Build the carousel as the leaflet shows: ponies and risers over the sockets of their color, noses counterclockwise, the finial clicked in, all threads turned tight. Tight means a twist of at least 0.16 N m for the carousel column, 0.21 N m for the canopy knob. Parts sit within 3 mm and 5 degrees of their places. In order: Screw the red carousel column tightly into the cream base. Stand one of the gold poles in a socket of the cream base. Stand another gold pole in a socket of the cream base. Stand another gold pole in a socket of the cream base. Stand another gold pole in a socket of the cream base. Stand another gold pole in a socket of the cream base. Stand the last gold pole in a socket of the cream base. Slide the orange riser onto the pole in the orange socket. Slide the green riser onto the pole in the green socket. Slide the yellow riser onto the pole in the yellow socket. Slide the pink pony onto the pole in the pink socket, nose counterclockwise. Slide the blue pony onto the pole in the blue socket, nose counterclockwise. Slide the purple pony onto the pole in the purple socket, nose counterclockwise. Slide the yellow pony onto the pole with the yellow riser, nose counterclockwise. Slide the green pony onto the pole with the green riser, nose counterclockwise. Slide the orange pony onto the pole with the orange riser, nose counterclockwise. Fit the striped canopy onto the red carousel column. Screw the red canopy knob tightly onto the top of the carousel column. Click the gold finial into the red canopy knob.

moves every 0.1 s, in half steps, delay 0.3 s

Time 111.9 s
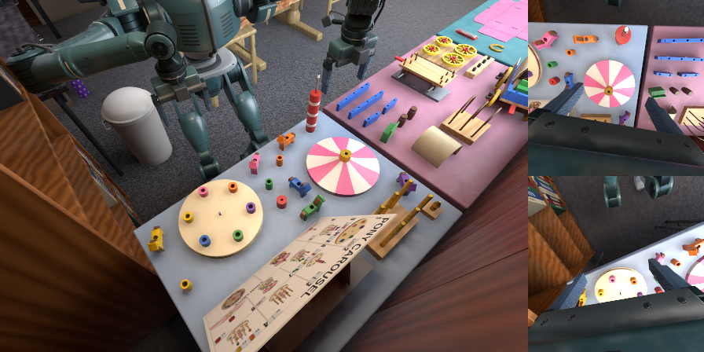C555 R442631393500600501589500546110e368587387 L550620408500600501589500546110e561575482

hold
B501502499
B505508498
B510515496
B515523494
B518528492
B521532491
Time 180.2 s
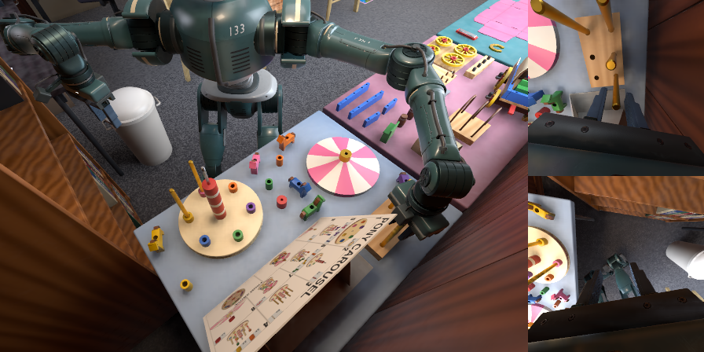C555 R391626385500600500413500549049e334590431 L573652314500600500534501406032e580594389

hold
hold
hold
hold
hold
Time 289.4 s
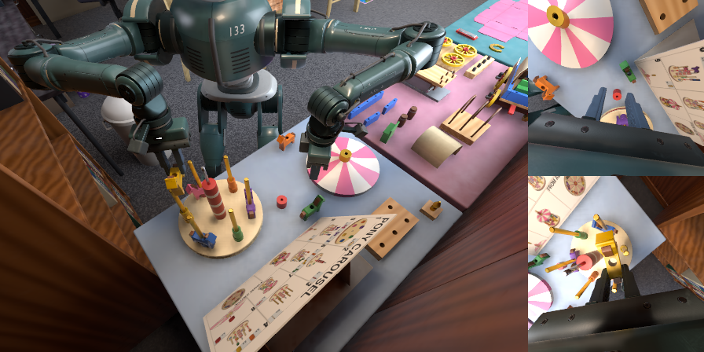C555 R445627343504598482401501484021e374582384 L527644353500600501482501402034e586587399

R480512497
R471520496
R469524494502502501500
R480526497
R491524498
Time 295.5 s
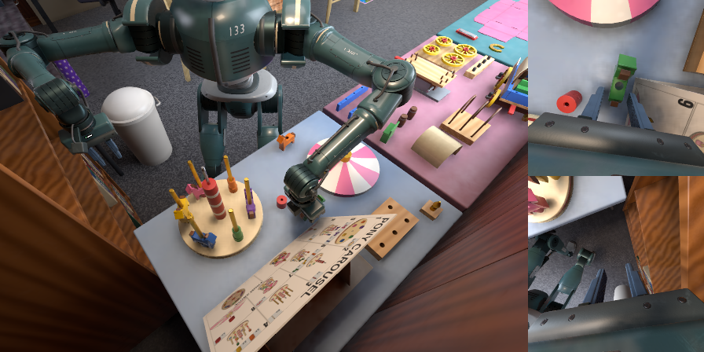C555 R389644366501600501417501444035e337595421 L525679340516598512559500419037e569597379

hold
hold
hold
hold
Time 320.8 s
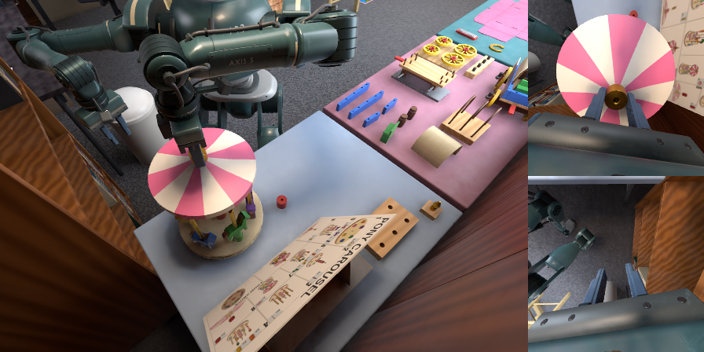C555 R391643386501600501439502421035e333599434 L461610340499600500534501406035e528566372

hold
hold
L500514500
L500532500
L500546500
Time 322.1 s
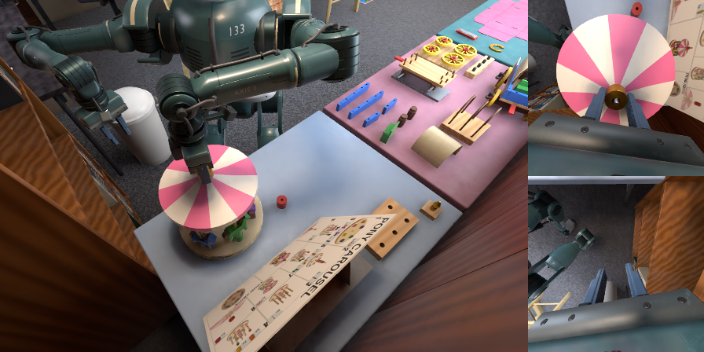C555 R391643386501600501439502421035e333598434 L461626340499600500534501406035e530572369

hold
hold
hold
L500498500
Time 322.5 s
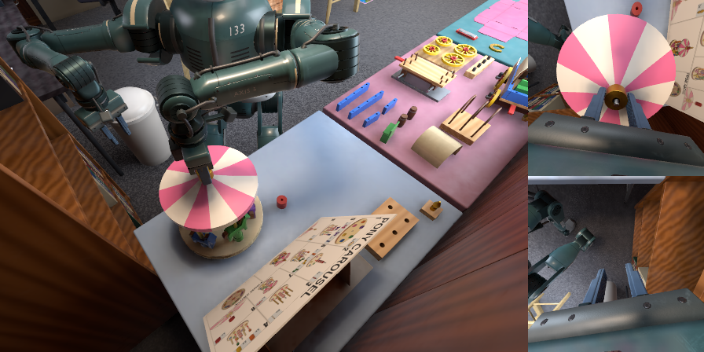C555 R391643386501600501439502421035e333598434 L461627340500600500533500406046e530572369

L500486500
L501472498
L504452501500498500500
L510442503500492500503
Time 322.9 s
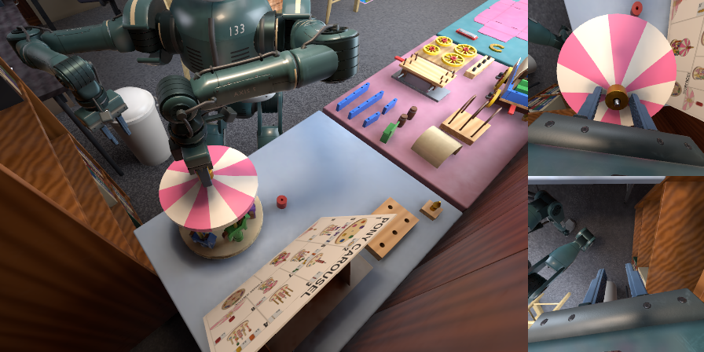C555 R391643386501600501439502421035e333598434 L461626340499600501533501406049e530572369

L530452507500478500500
L552476511500462500500e547478518
L578504516500446500500e576486522
L597524521500434500500e594496528
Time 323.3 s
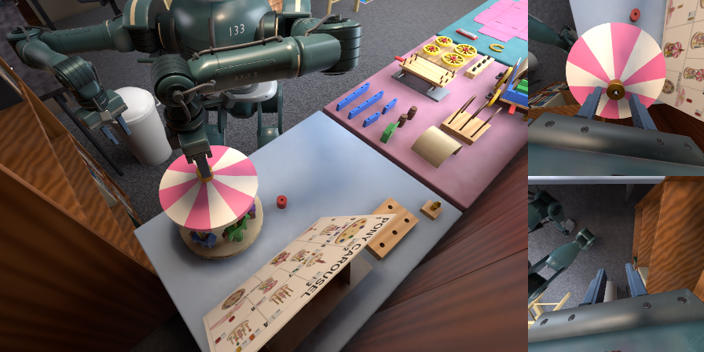C555 R390643386501600501439502421035e333598434 L463616341499600500540501408049e532568371

L606538525501428498500e600506533
L605544524503426500500e598514536
L594552521502432501500e588518536
L584562518500440500500
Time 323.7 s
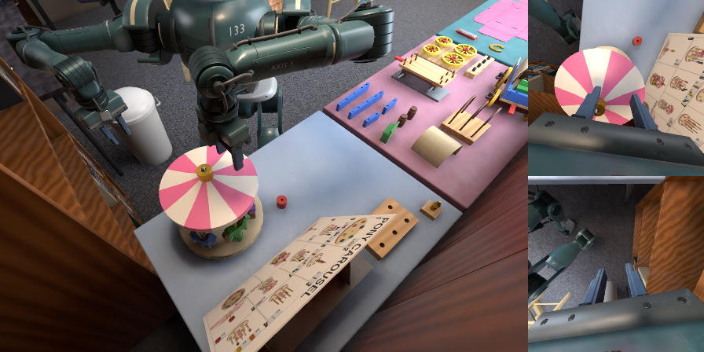C555 R391643386501600501439502421035e333599434 L482619345500600500575500434052e550566377

L568572516501452498500
L553578512501464498500
L540580507500478500500
L528586506500490500500e522532504
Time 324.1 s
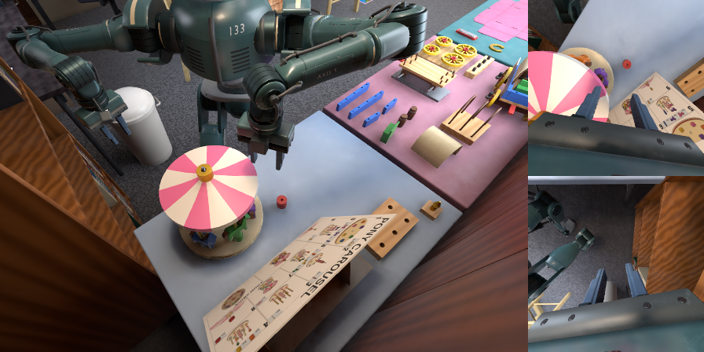C555 R391643386501600501439502421035e333598434 L500632349500600501596501473052e566572384

L518600503e508534493
L509612502e499542484
L504612501e494546481
L502598501e492542481
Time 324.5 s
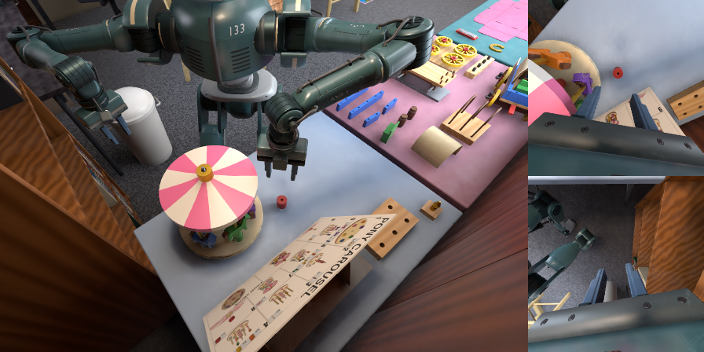C555 R391643386501600501439502421035e333598434 L506650351500600501599500483052e571579385

L500570500e491528486
L498542499
L498520499
hold
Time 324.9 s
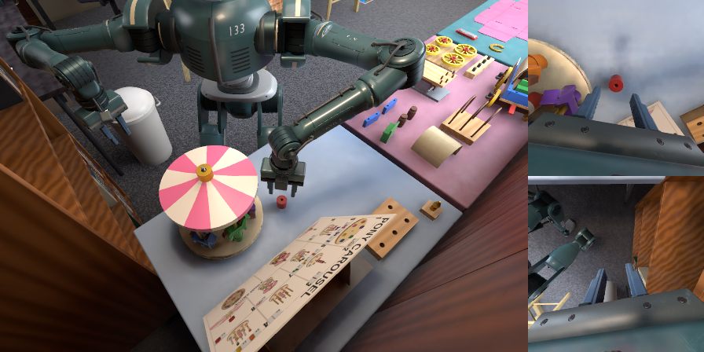C555 R391643386501600501439502421035e333598434 L507671351500600501598500483052e570587381

L500500500
L500500500
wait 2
L500508500
L502518501
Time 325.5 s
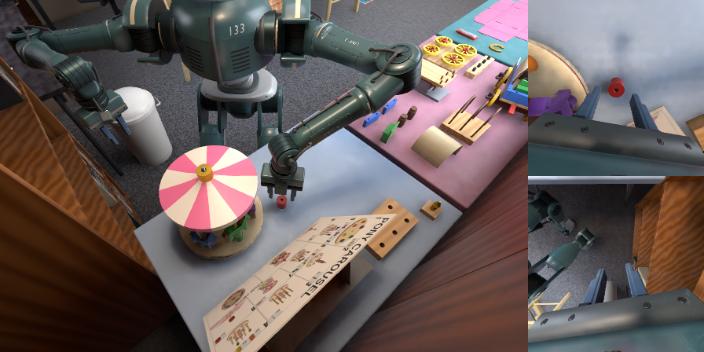C555 R391643386501600501439502421035e333598434 L507673351500600501598500483052e569588380

L502532501
L502542501
L499538502
L500526500
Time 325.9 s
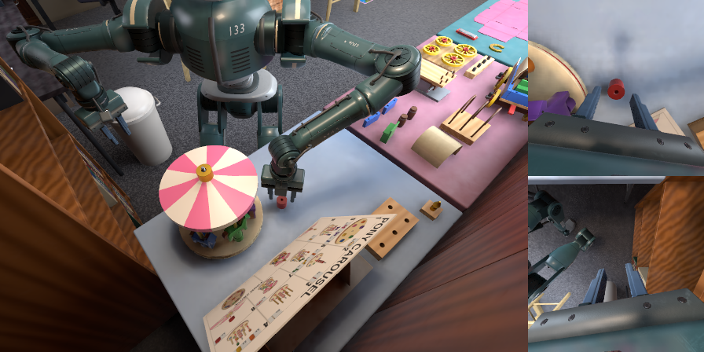C555 R391643386501600501439502421035e333598434 L507676351500600501598500483052e569589380

L500512500
hold
hold
L500500500500500500460
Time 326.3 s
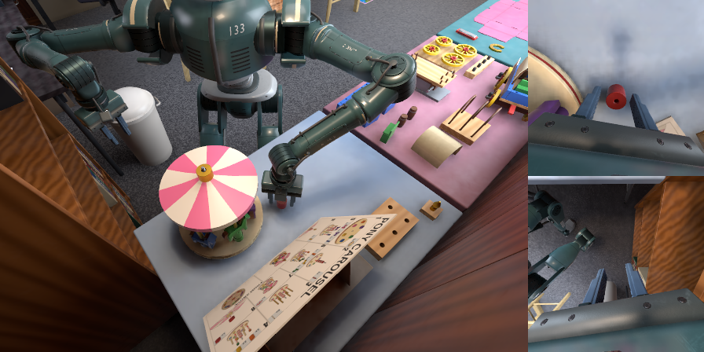C555 R391643386501600501439502421035e333598434 L507683351500600501598500483052e568593378

L500500500500500500460
L500500500500500500460
L500500500500500500460
hold
hold
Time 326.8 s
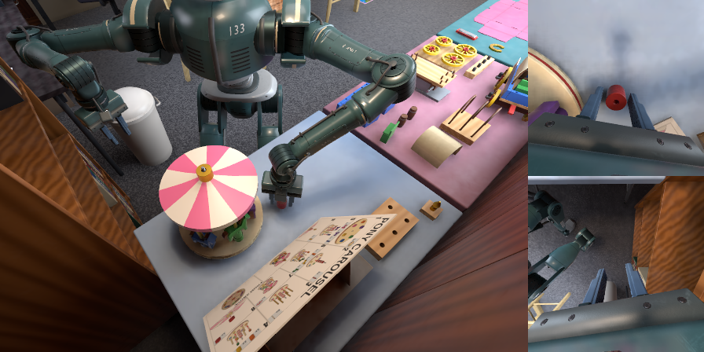C555 R391643386501600501439502421035e333598434 L507683351500600501598500483036e568593378

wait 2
L500486500
L500468500
L500438500e510466513
L500412500e514456518
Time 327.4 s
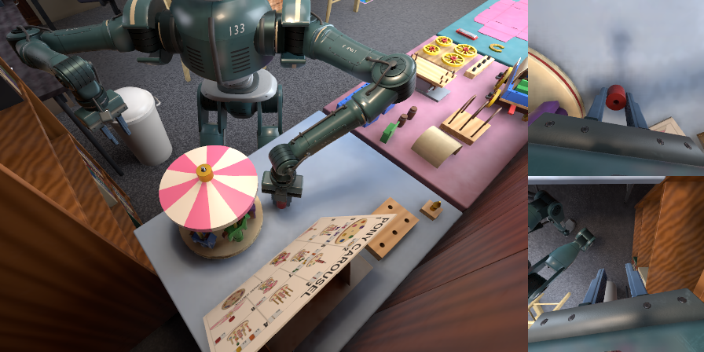C555 R391643386501600501439502421035e333598434 L507683351500600501598500483031e568593379

L500390500e513450522
L500382500501498498500e510448523
L496388499501492498500
L487400498500484500500
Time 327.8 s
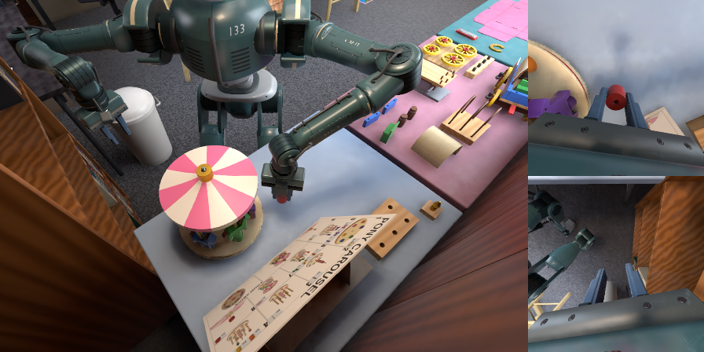C555 R391643386501600501439502421035e333598434 L507668351500600500598500483031e571585382

L475408494500468500500
L463410490500452500500
L449414484500436500500e451446488
L440418483500426500500e440442487
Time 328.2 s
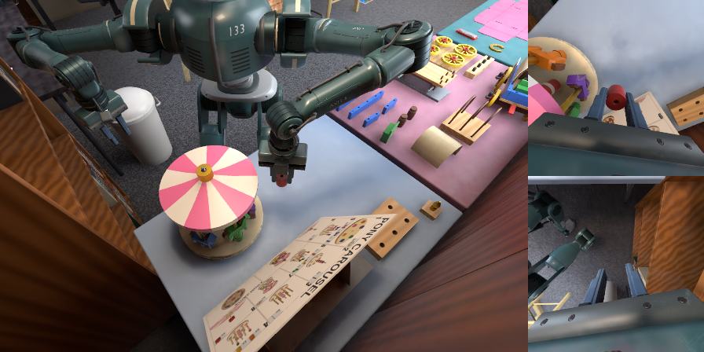C555 R391643386501600501439502421035e333599434 L505646351500600500600500491031e570576385

L436426482500420500500e435448486
L435436483500418500500e434454488
L435442483500418500500e433456492
L436444482499418502500e431460495
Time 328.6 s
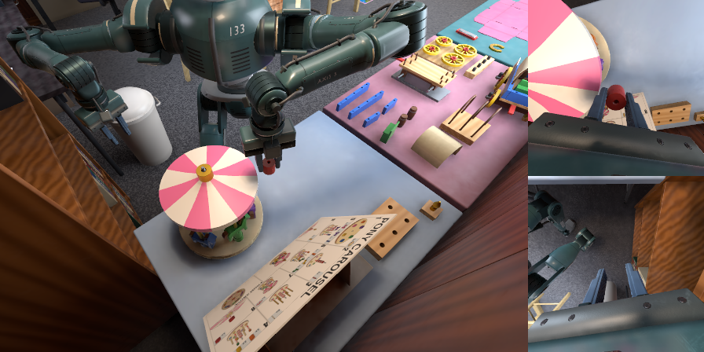C555 R391643386501600501439502421035e333599434 L494628347500600501593499538031e558565382

L436446482499418502500e431462498
L438448483499420502500e432466501
L445458486500430500500e436474502
L454472488500444500500e446482502
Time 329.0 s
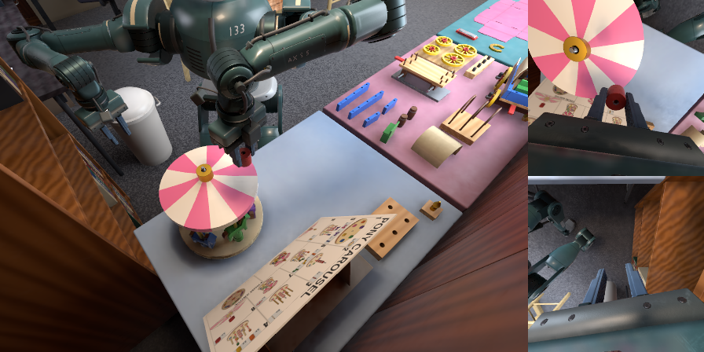C555 R391643386501600501439502421035e333598434 L481615344500600501556499583031e544556381

L466492489500464500500
L472506491499480502500
L482520494
L492526497
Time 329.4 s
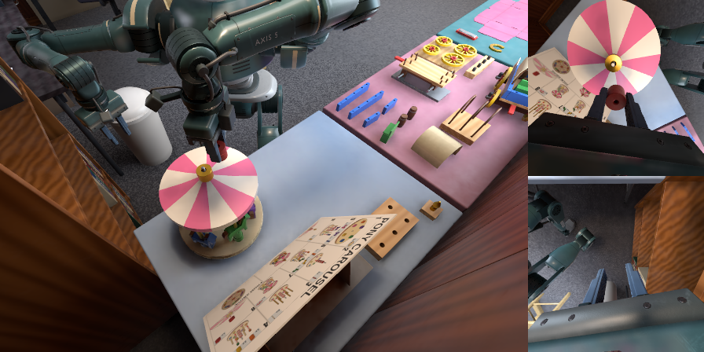C555 R390643386501600501439502421035e333598434 L470608341500600501512499599031e532552381

L498520499
L500508500500500500500
hold
hold
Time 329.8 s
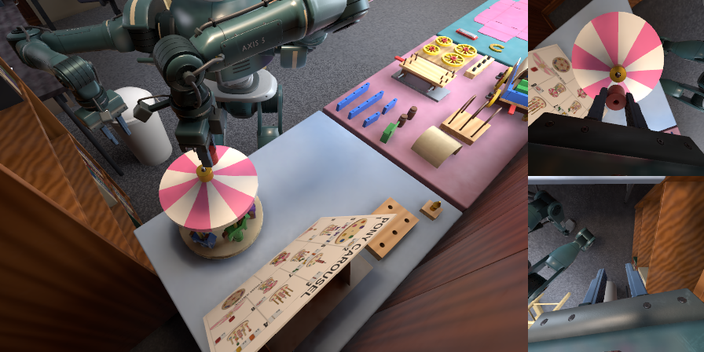C555 R391643386501600501439502421035e333598434 L467612340500600500507500600031e530554379

L500502500
hold
hold
hold
L493502502
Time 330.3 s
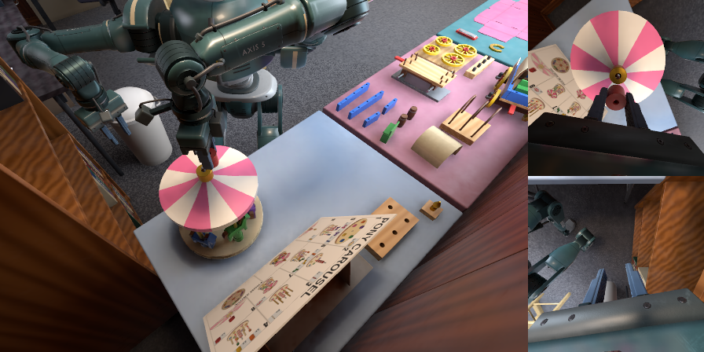C555 R391643386501600501439502421035e333598434 L467612340500600500507500600031e530554379

L486504502
L479508502
L476510502
L480512500
L487512500
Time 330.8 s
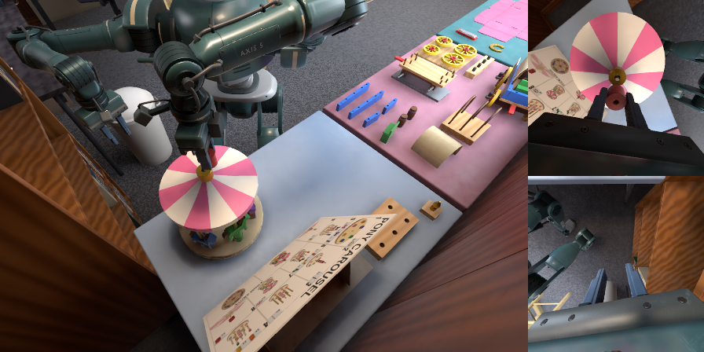C555 R391643386501600501439502421035e333598434 L465613340500600500507500600031e528554379

L494512501
L499510502
L500510500
L501510498
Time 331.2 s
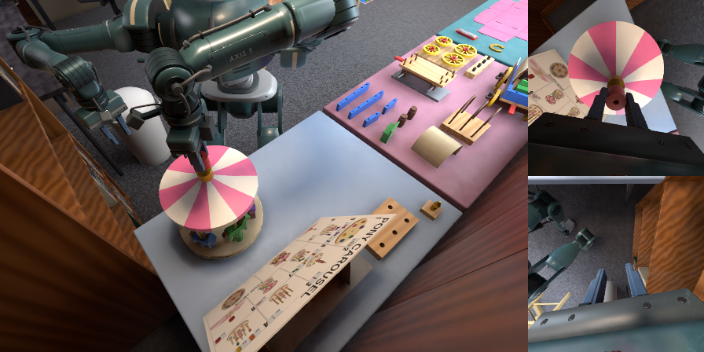C555 R391643386501600501439502421035e333598434 L461615340500600500507500600031e526555378

L501512498
L501516498
hold
hold
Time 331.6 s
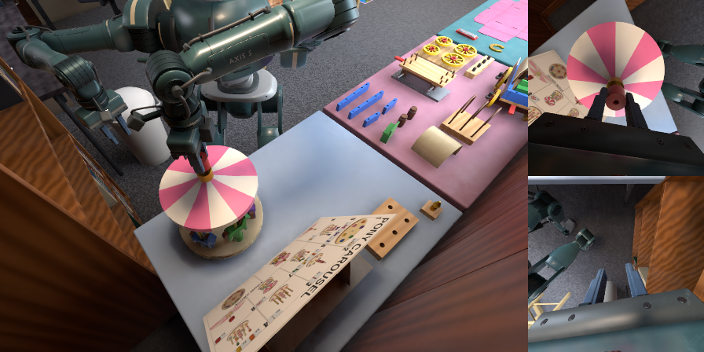C555 R391643386501600501439502421035e333598434 L461616340500600500507500600031e526556378

L501516498503548500500e500512493
L501516498501596498500e505522486
L500516500501620498500e509530482
L502514501502616497500e509530482
L503504502501576498500e506516489
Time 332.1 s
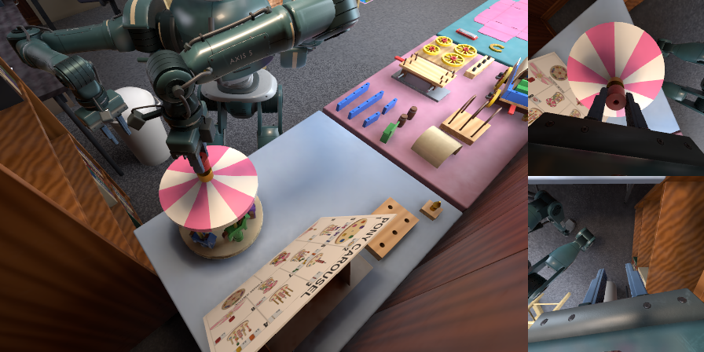C555 R391643386501600501439502421035e333599434 L461616340499600500528500596031e527557377

hold
hold
hold
L503504502501548498500
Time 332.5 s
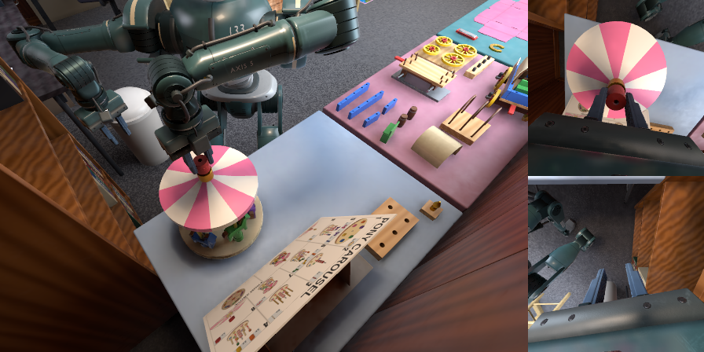C555 R390643386501600501439502421035e333598434 L461618340500600500580500560031e528561374

L503504502501596498500
L503504502501620498500e507524488
L503504502501620498500
L503504502501620498500e504520491
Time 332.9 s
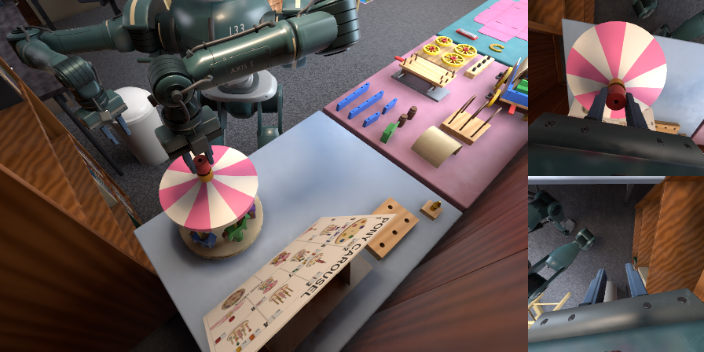C555 R390643386501600501439502421035e333598434 L461618340500600500591500541031e529563373

L503504502501620498500
L503504502501622498500
L503504502500620500500e502520491
L502504501500620500500
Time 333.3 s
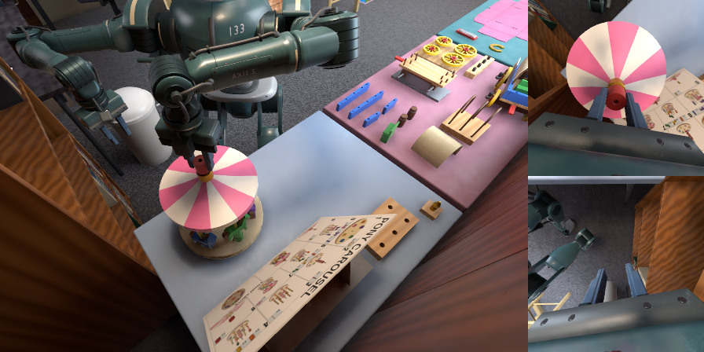C555 R391643386501600501439502421035e333598434 L461618340499600501591501458031e530568371

L502504501498622499500
L502504501498622499500e500518493
L502504501498620499500
L502504501500620500500e502514494
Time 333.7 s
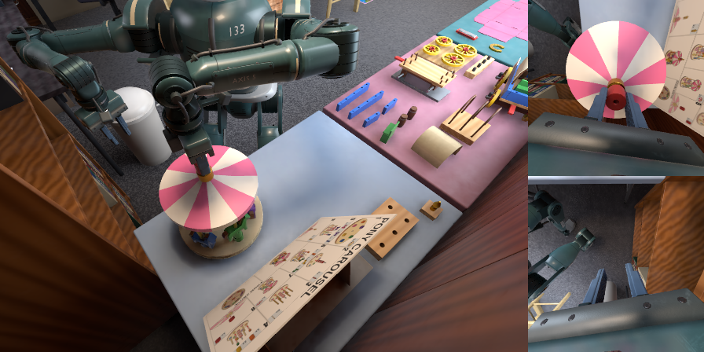C555 R390643386501600501439502421035e333599434 L461618340500600501528501404031e530572369

L502504501500620500500
L502504501500622500500
L502504501500622500500e501516496
L502504501500620500500
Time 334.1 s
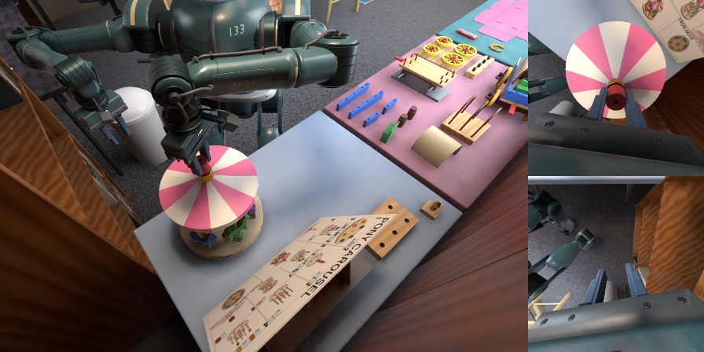C555 R391643386501600501439502421035e333598434 L461618340500600501446501416031e530575368

L502504501500620500500
L502504501500620500500e501514496
L502504501500622500500
L502504501500622500500
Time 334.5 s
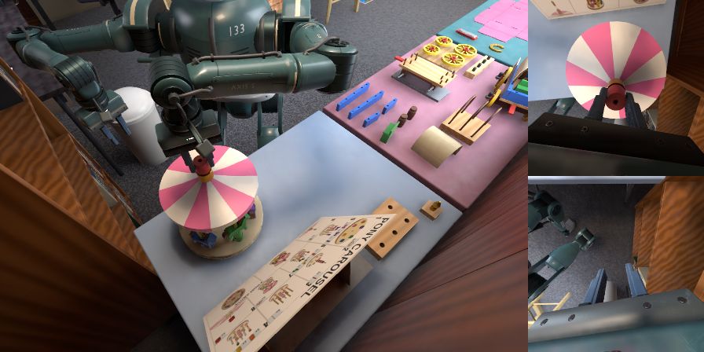C555 R390643386501600501439502421035e333598434 L461618340500600501401501486031e529578367

L502504501502614501500e500510497
L502504501502572501500
L502504501500530500500
hold
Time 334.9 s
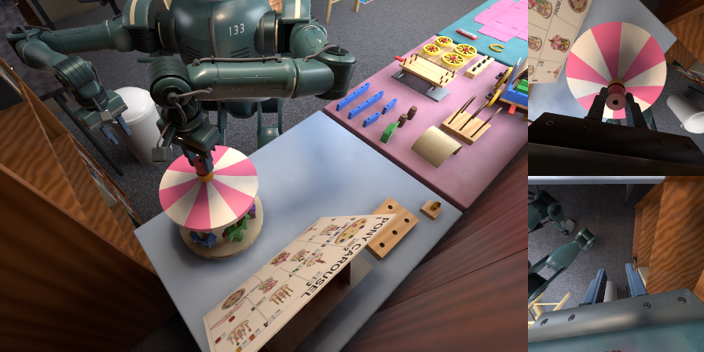C555 R390643386501600501439502421035e333598434 L461618340501600500425500566031e529581366

hold
L502504501502500501514
hold
hold
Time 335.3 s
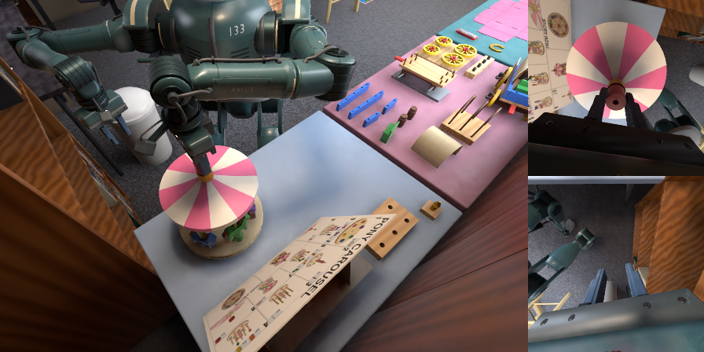C555 R390643386501600501439502421035e333598434 L461618340500600500441500581031e529581366

hold
L500498500500492500500
L500496500500454500500
L500494500500410500500
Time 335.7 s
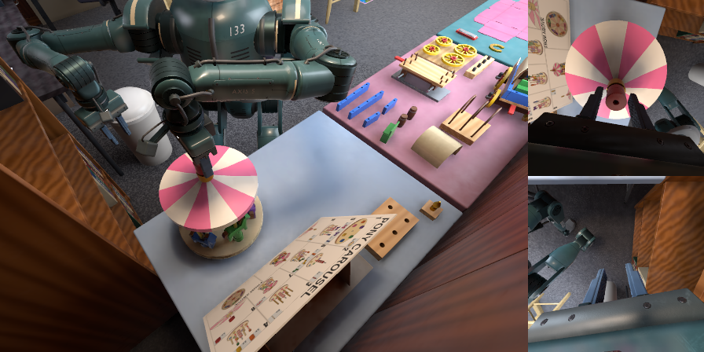C555 R391643386501600501439502421035e333598434 L461619340500600501441499581045e529581366

L500496500500388500500e498482503
L500498500500384500500
L500500500500382500500
L500500500501382498500e499488504
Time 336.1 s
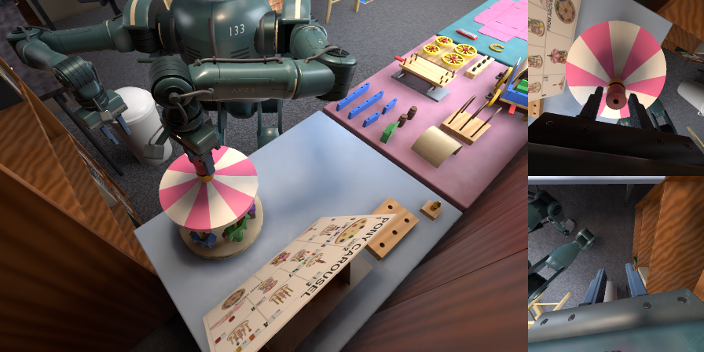C555 R391643386501600501439502421035e333598434 L461618340500600501413499549045e529579367

L500500500501382498500
L500500500500382500500e501484506
L500500500500382500500
L500500500500382500500e501482506
